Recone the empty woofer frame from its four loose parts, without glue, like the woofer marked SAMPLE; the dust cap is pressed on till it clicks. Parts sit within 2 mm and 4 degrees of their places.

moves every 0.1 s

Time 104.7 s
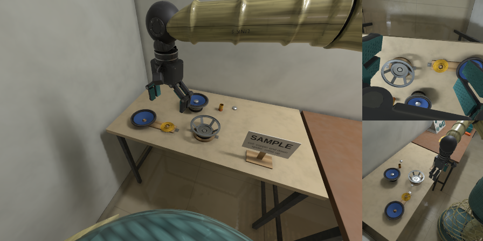C543 R488579356500600500416500554112e598516308

hold
B501500505
B505500519
R499500501 B509500537
R498501502 B512501551
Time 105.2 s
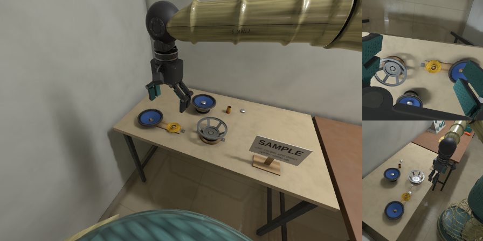C543 R488579356500600501416499554112e599516305

B514501560
B515501562
B514501558
R500500500 B511501548
B508500533
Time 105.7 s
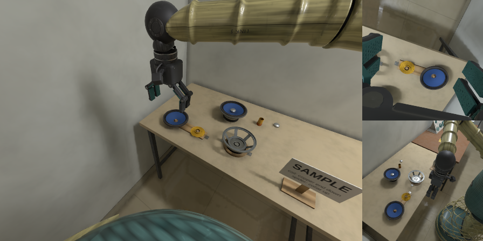C543 R488579356500600500416500554112e599516306

R500499498 B504500516
R502499499
hold
hold
hold
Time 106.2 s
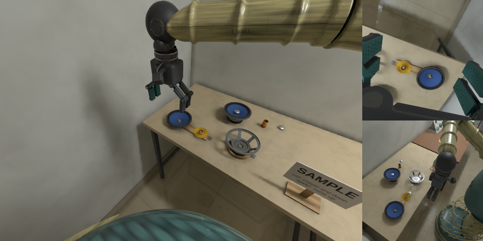C543 R488579356500600500416500554112e598516308

R513500505500500500497
R527500511500500500493
R537500515
R542501517500500500495
R545501519
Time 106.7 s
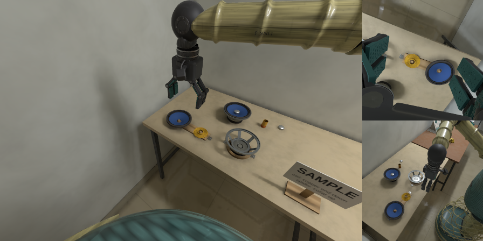C543 R506579363500600500416499554100e608519304

R547501520500500500495
R548502521
R549504521500500499495
R549504520
R548504520500500499495
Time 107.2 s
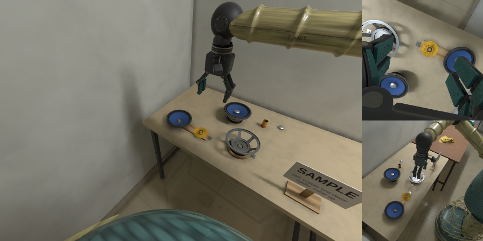C543 R532581375500600500416500554088e623526298

R548505520
R548507520500500500496
R548507521
R548508520501500499495
R548509520
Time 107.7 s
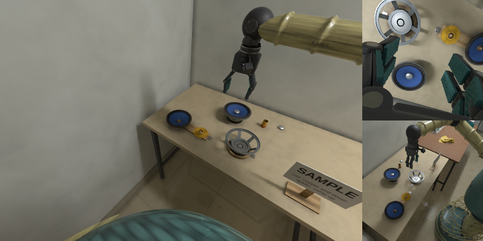C543 R559585386500600500416500554077e633532292

R547511520500500499495
R547513520500500500500
R547514520501500500496
R546516519
R545518519500500499496
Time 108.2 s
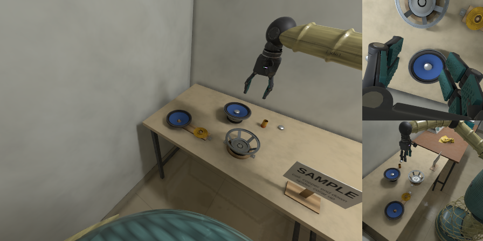C543 R585593396499600500415499553065e639540290

R544520520
R543522519500501499496
R542526518
R540529517501500500496
R537534516
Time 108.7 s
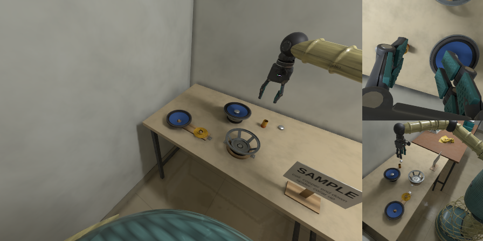C543 R609607406499600499416500554056e642549291

R534537515501500499500
R529541513
R524544511501500499497
R519547509
R513548507
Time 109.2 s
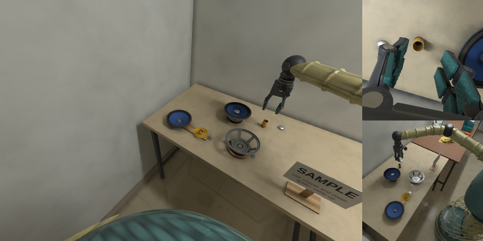C543 R622628411500600499416500554053e642562294

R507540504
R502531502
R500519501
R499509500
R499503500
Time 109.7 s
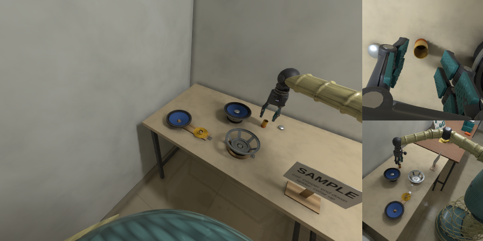C543 R624643413500600500416500554053e642569295

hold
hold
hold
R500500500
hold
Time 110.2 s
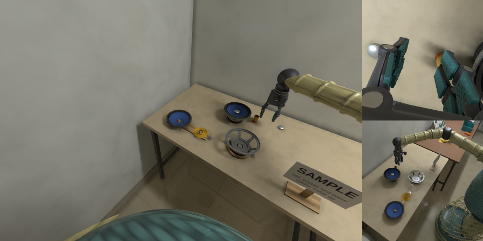C543 R624643413500600500416500554053e642569295

hold
hold
R498495501500505500500
R496490503500510500500
R495490506500514500500
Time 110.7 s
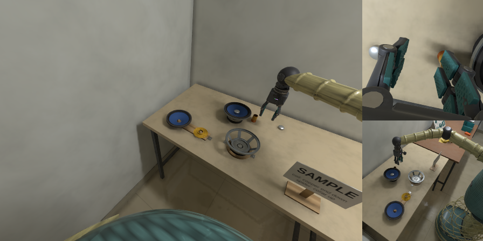C543 R624641413500600500420500560053e642568295

R494494507500517500500
R493497507500519500500
R494497506500519500500
R494497506500519500500e494501507
R494499507500519500500e494503506
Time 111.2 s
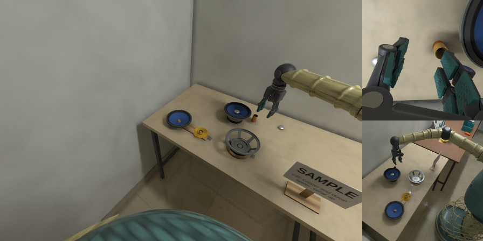C543 R620639417500600500448500586053e638567299

R493500507500518500500
R494500507500519500500
R494500506500519500500
R494500506500519500500
R494500507500519500500
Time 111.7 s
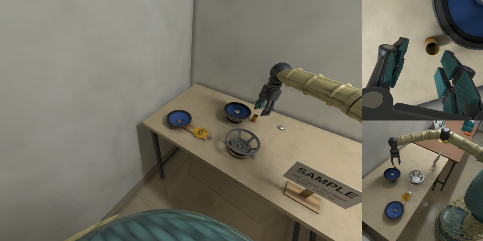C543 R617639421500600500482500598053e634568303

R494501507500518500500
R493503506500518499500
R494504506500518499500
R495504506500516500500
R496505504500512500500
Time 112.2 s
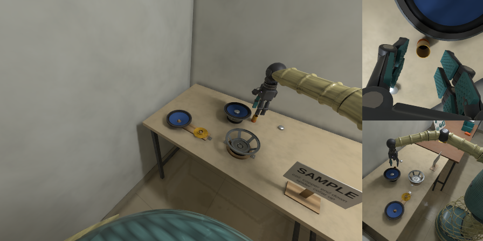C543 R614641424500600499515501599053e630568306

R497506502500507500500
R498505501501504500500
R499503501
R500501500
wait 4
R499500500
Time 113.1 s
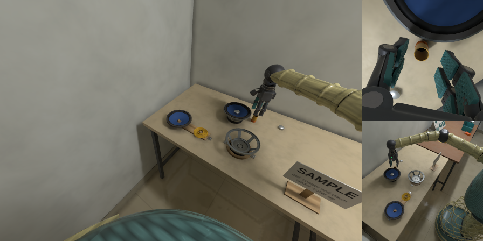C543 R614643425500600500520500598053e630569307

hold
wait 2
R501507499
R502515498
R502519498
R501518499
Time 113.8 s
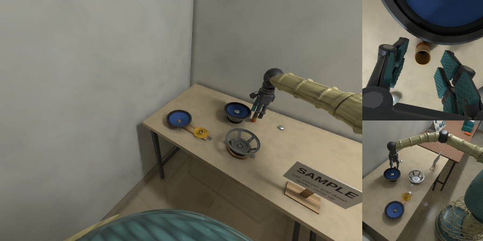C543 R614648424500600500520500598053e630572307

R500515499
R500513499
R500508500
R500503500
hold
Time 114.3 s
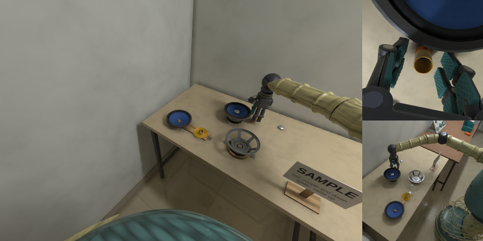C543 R614654424500600500520500598053e630575307

R500499500500500500460
R500500500500500500460
R499500500500500500460
R499500500500500499463
R500500500
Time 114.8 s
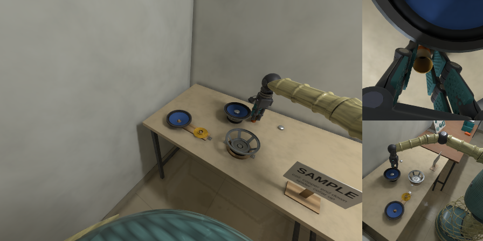C543 R614654424500600500520500598025e630575307

hold
hold
hold
R499486500
R499472499
R496459494499497500500
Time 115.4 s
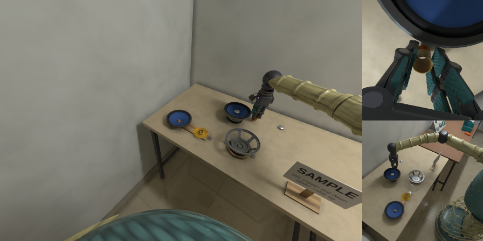C543 R614649424501600500520500598024e630571306

R491455488499493501500
R486462481500488501500
R481474475500484500500
R479486471499482500500
R479495471499481501500
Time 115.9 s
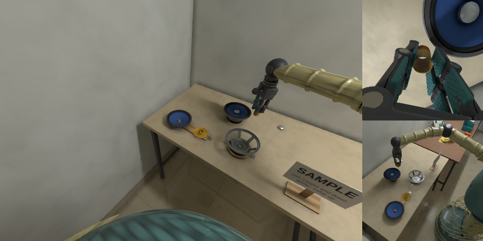C543 R606632413501600501496499600024e638560298

R479499471499481501500
R479500471499482501500
R478500471499482500500
R478500471499482500500
R478500472499482501500
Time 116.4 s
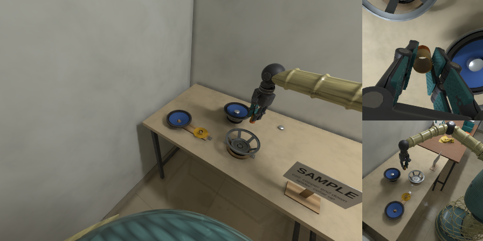C543 R595631397501600501462500593024e645557290

R479500471499482501500
R479500471499481501500e509501489
R478500471499481500500e508502490
R478501471499482500500
R479503472499482500500
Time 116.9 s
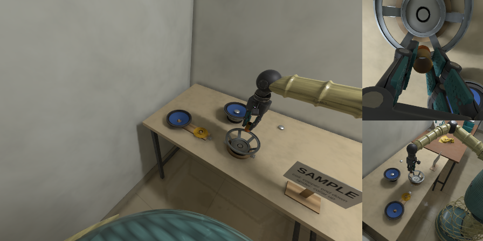C543 R583631382501600500433500574024e649556284

R480510472499482501500
R480518473499483501500
R485524481500488500500
R492524490500493500500
R496518496
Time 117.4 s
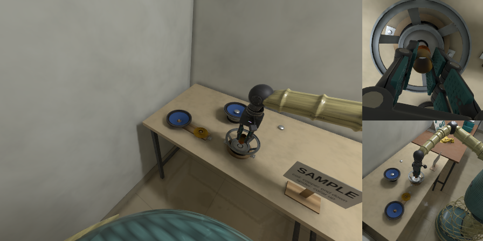C543 R575639371501600500417501555024e652560282

R499510499
hold
R500501500
hold
hold
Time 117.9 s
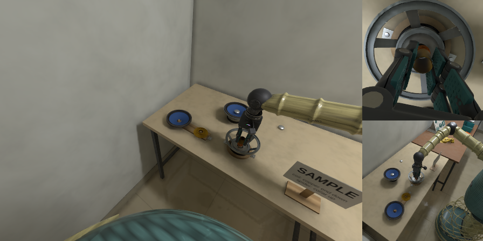C543 R574644370501600500416501554024e652561282

hold
R501503500500500501500
R503507500
R503509500501500501500
R502508500501500501500
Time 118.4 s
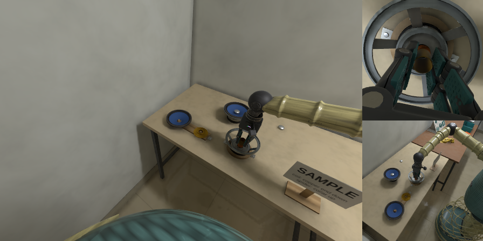C543 R575647370499600501416499554024e652563281

R501508500
R500509500
R500508500e500507501
R500505500e501506500
R500502500
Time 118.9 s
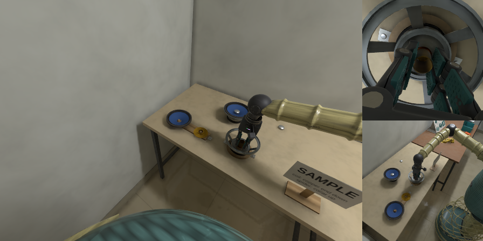C543 R576650370499600501416498554024e653566281

hold
R499501500
hold
hold
R500500500500500500518
hold
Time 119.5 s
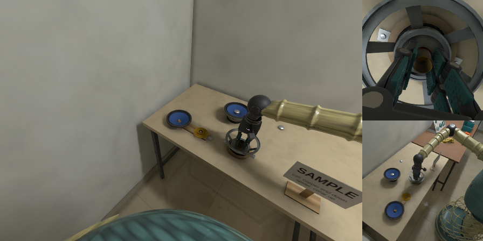C543 R576651370499600501416499554025e653566281

hold
hold
hold
hold
R499485500
R497471501
